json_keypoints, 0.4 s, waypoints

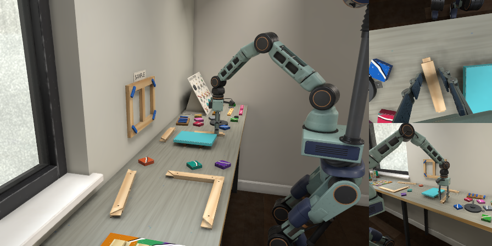R 557 -192 834, -1 1 -100, -26 97 1, 51. Base. Camera 136 1429 1362, 34 -90 -28, -93 -36 1
{"arm": {"points": [557.6, -192.5, 954.2, 566.1, -226.1, 833.9, 547.8, -157.2, 834.6]}, "base": [0.0, 0.0, 0.000]}

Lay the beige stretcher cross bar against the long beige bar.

{"arm": {"points": [557.4, -192.4, 946.2, 562.8, -213.0, 826.1, 551.1, -170.3, 826.4]}}
